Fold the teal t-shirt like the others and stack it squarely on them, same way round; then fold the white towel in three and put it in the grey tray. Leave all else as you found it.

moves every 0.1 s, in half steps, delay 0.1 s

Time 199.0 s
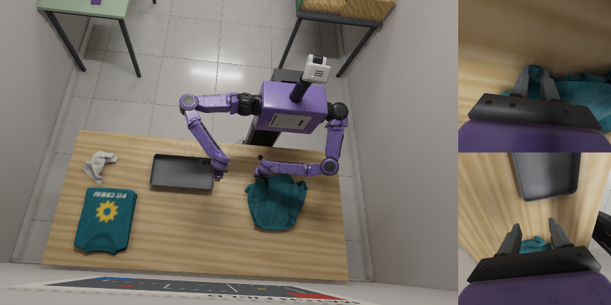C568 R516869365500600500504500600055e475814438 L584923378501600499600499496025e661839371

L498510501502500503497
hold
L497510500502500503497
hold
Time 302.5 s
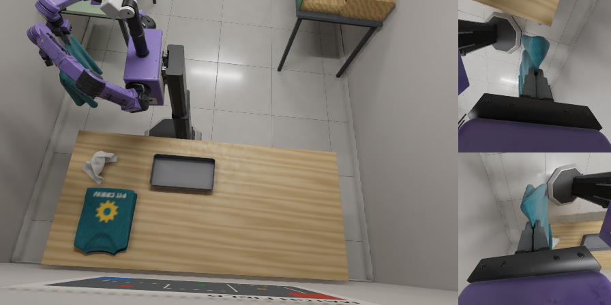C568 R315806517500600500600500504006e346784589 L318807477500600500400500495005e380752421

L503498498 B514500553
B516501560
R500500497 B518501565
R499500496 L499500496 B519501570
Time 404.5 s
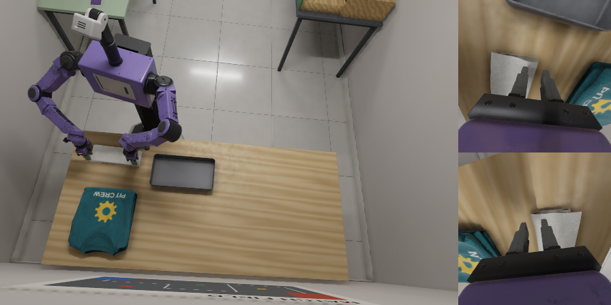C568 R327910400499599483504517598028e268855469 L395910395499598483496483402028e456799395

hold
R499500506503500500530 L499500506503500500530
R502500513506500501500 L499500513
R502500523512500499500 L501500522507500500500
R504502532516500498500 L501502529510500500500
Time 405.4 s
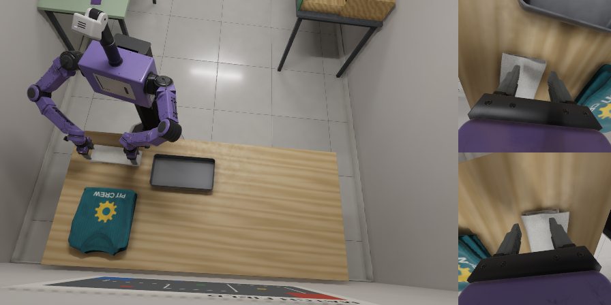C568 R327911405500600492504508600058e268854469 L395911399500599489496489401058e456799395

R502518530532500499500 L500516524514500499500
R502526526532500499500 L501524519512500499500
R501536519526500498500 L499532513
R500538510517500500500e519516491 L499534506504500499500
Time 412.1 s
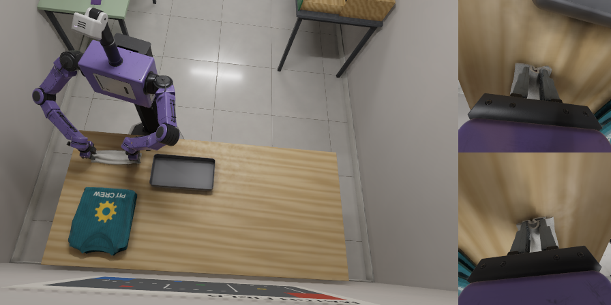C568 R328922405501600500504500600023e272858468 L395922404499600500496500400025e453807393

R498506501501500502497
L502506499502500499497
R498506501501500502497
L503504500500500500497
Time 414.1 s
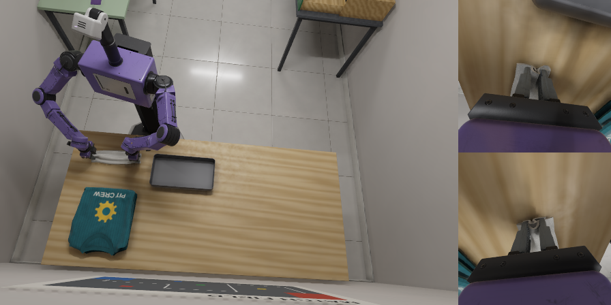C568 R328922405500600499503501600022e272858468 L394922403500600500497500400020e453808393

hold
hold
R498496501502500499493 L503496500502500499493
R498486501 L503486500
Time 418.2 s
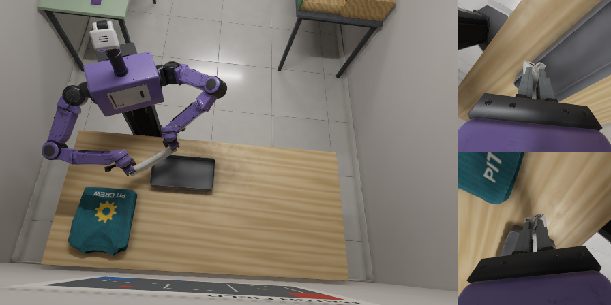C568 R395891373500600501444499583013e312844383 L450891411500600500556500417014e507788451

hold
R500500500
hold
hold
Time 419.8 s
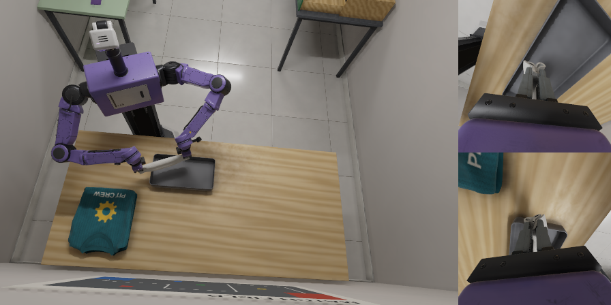C568 R408891377500600500468500595013e323845380 L471891399500600500532500405014e514794458

R565506522500532500500e564500496 L585506447500532500500
R570510521499534498500e568502498 L584510446500532500500
R571514520499534498500e568504502 L584514441499532498500
R571524520499532498500e569508506 L580522444499532498500
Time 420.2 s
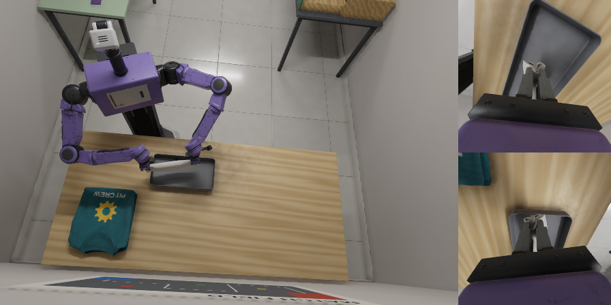C568 R418892380500600500484500599013e334844379 L485892390500600501516501401014e515798459

R566532519500530500500e563514511 L571532448497530500500
R556552516500526500500e553524518 L559552459497526500500
R545570514502520499500e542536524 L546570469497522500500
R529580509500514497500e523540525 L529580479
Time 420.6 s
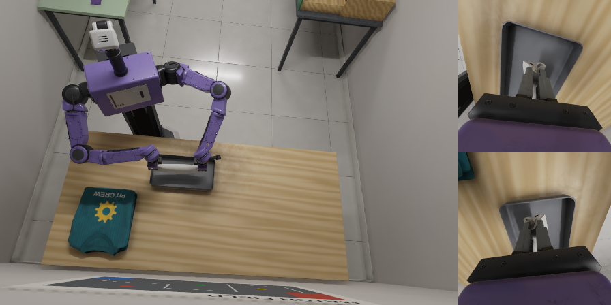C568 R429897383499600500500500600013e344846380 L495897383500600500500500400014e515803455

R515578504e512540523 L516578488499508498500
R504566502499504498500e501532519 L504566495
R498550501e501524514 L500550500
R498532501 L498530501
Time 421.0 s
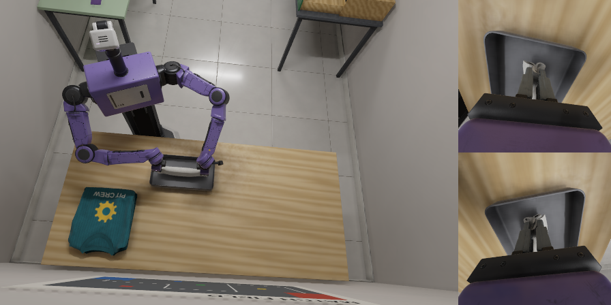C568 R431909384500600500505500600013e347852384 L498909380500600500496500400014e513810451

hold
hold
hold
L500500500500502500500
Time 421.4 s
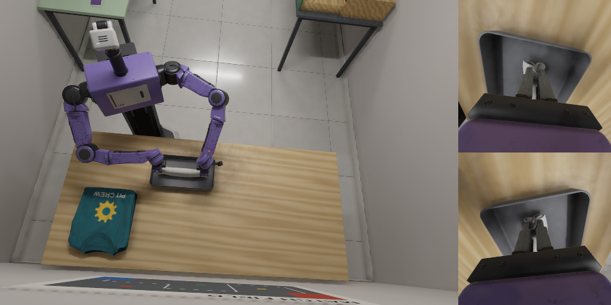C568 R431912384500600500505500600013e347854385 L498912381500600500496500400014e513812450

hold
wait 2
R500502500 L500502500
R500506500 L500506500
R500512500 L500512500
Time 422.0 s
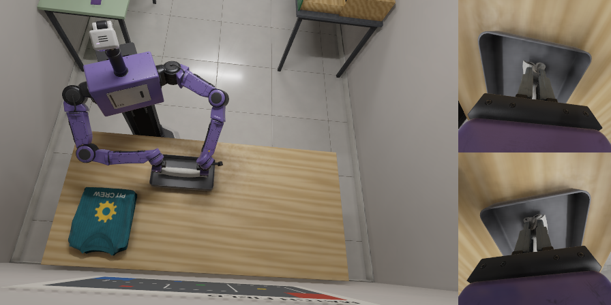C568 R431912384500600500505500600013e347854385 L498912381500600500495500400014e513812450

R500516500 L500518500
R499522498 L498522501
R497524500 L498524501
R498528501 L498526501
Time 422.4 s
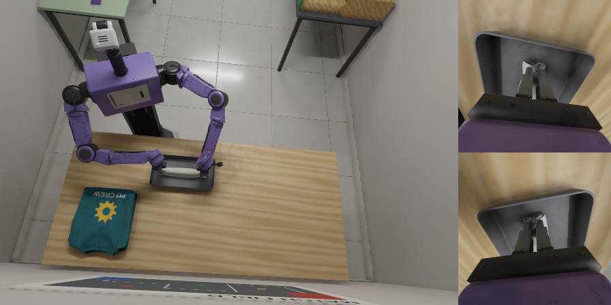C568 R431915384500600500505500600013e348854385 L498915381500600500495500400014e512813449

R498528501e500514510 L500526500
R500526500e500514510 L500526500
R500524500e501514509 L500524500
R500520500e502510506 L500520500
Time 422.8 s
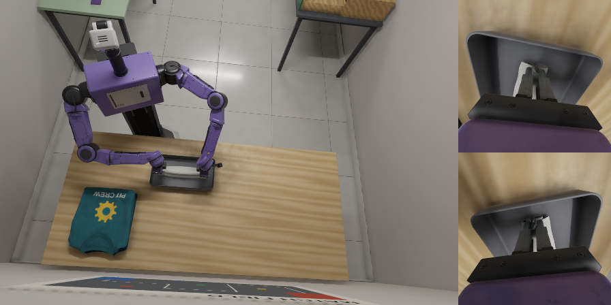C568 R431918384500600500505500600013e348856386 L498919381500600500495500400014e512815448

R498520501500502500504 L502518499
hold
hold
R499508498501500502500
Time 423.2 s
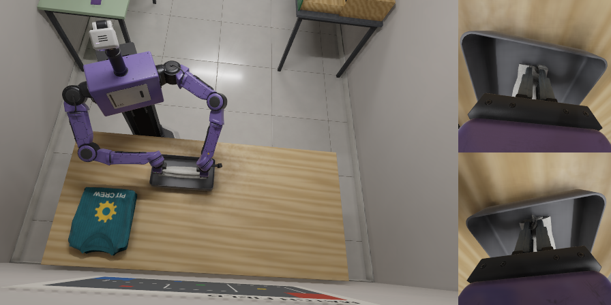C568 R431920384501600500505500600013e348857387 L498920381500600499495499400013e511816447

hold
hold
hold
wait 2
R499508498501500502540 L503506500503500500540
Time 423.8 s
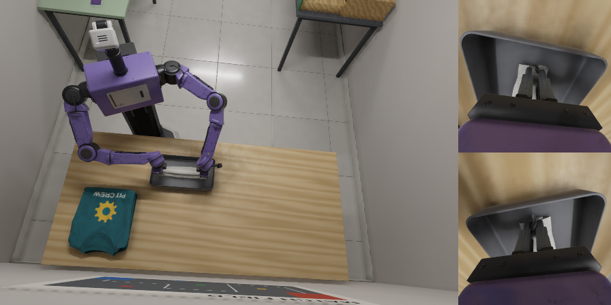C568 R432920384501600500505500600013e348857387 L498920381500600499495499400013e511817447

R499508498501500502540 L503506500503500500540
R499506498501500502526 L500506500501500502525
L500504500500500500500
hold
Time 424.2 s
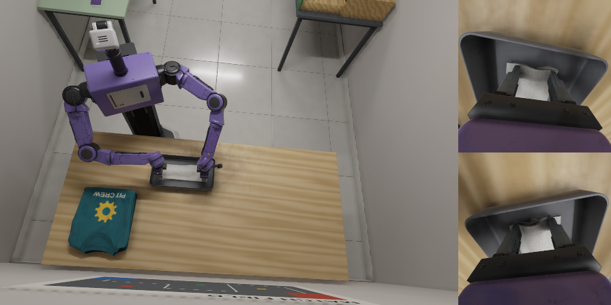C568 R431921384500600500505500600058e348857387 L498921380500600500495500400058e511817447

hold
hold
R500502500500500500500
hold
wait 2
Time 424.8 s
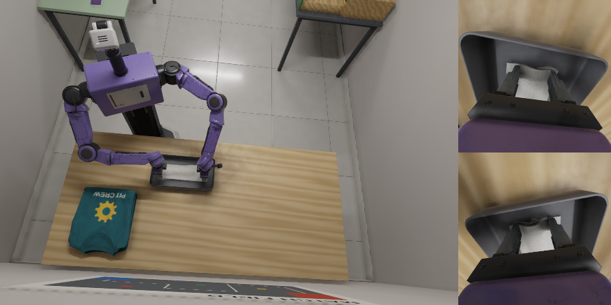C568 R431921384500600500505500600058e348857387 L498921381500600500495500400058e511817447

R499496498 L500496500
R499488498 L500488500
R499476498 L500476500
R500466500 L500466500
R500454500e499484491 L500454500
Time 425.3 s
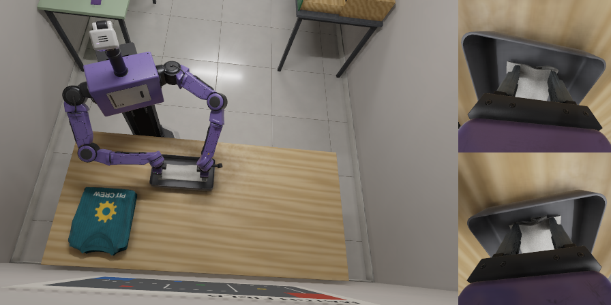C568 R431920384500600500505500600058e348857387 L498920381500600500495500400058e511816448

R500448500e499482488 L500448500
R500446500e499482488 L498448501
R500452500e501482487 L500452500
R500460500e500484490 L498460501
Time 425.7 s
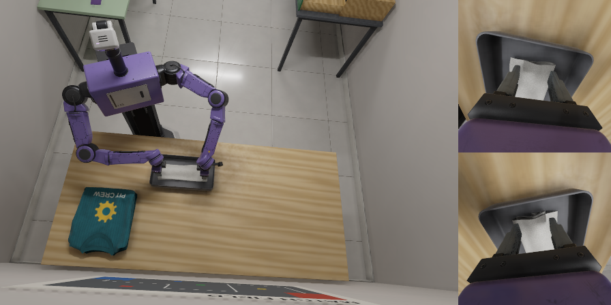C568 R431912384500600500505500600058e347854385 L498912381500600500495500400058e512812450

R500470500 L500470500
R500482500 L498480501
R500490500 L500490500
hold
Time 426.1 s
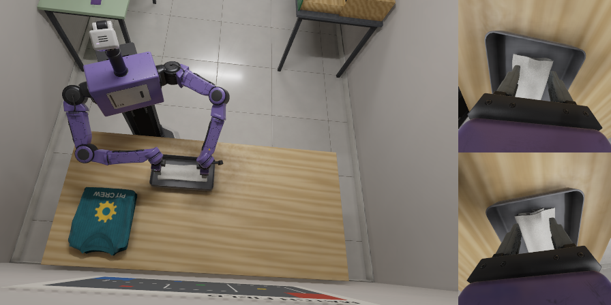C568 R431907384500600500505500600058e347852384 L498907381500600500495500400058e513809451

hold
hold
hold
R498488501500498500522 L498488501500500500522
R497474500 L498474504500498500500
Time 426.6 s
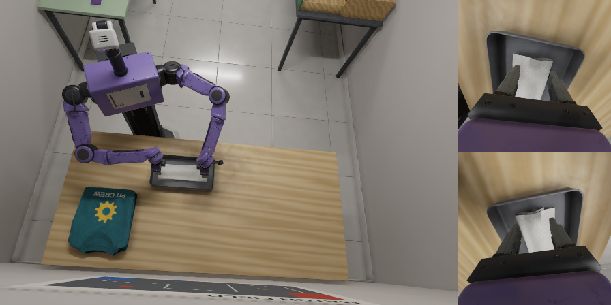C568 R431906384500600500505500600058e347851383 L498906381500600500495500400058e513809451

R493454500500496500500 L499452508
R487436499500496500500e490472483 L498436514500496500500e511472529
R481422501500494500500e485464479 L495422521500494500500e516466538
R475412503500494500500e479458478 L492412526500492500500e515464544
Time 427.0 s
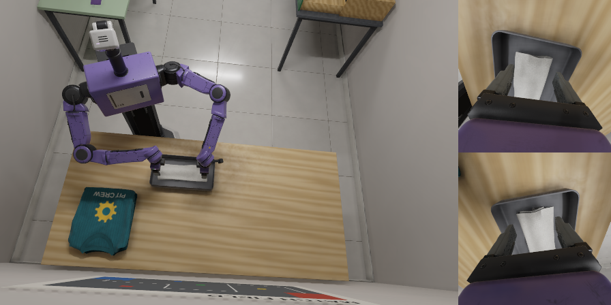C568 R431901384500600500504500600080e347848382 L498901381500600500496500400080e514806454

R468410506e475452476 L490410530500486500500
R460412509e470448475 L486412535500480500500
R451416514501500502500e461448477 L479416540503474500500
R440420516501502502500e452446478 L476420545503472500500
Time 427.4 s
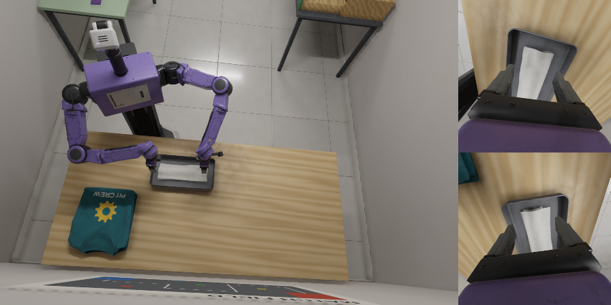C568 R426887384501600500501500600080e343842378 L497887386500600499502499400080e517800461

R431424521e443448482 L469424550503472500500
R423428524501504502500e435448486 L465428553500472500500
R421436528e433450490 L463436554500474500500
R424446528e434456494 L463446552500476500500
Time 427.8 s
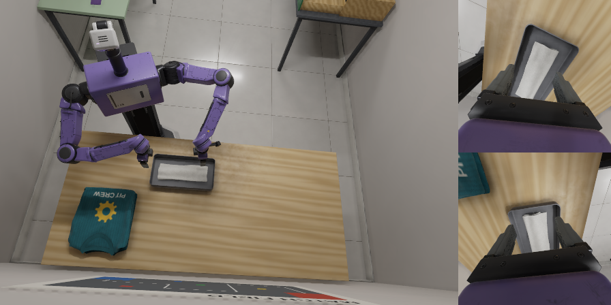C568 R417875387501600500502500600080e334834375 L493875393500600500517499401080e518794469

R434460526501502502500e444466498 L469460545503480500500
R449472518 L475472533503484500500
R467484512 L484484522
hold
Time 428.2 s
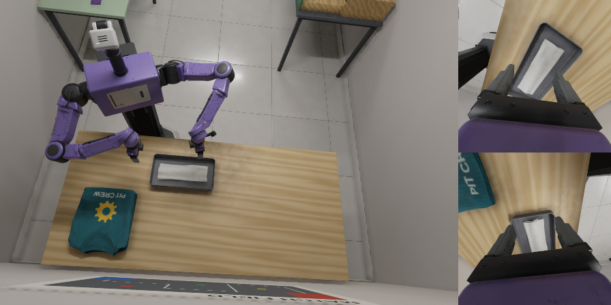C568 R406868391501600500503500600080e325828375 L488868400500600499529499404080e518791475

hold
hold
L500500500
hold
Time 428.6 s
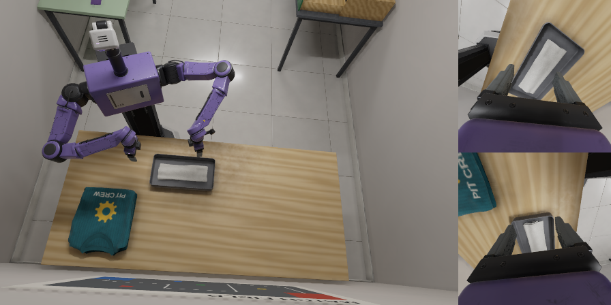C568 R404867392500600500503500600080e323827375 L487867401500600500531500405080e518791476

hold
hold
hold
hold
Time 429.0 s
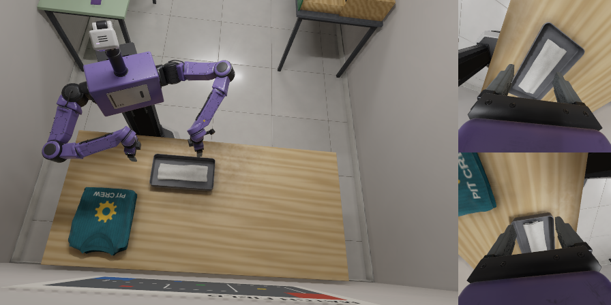C568 R404867392500600500503500600080e323827375 L487867401500600500530500405080e518791476

hold
hold
hold
hold
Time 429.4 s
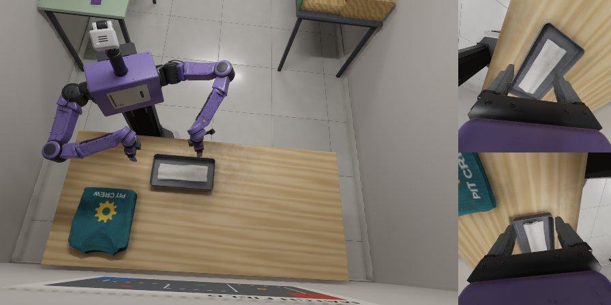C568 R404867392500600500503500600080e323827375 L487867401500600500530500405080e518791476

done
